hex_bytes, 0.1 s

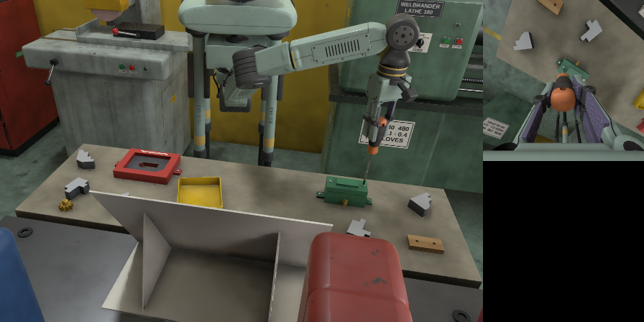R 359 467 895, 0 100 0, -93 0 -36, 31. Base. Camera 1594, 2 54 84, 100 -3 0

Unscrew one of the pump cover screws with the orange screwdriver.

801808801801802ABFD18800800800
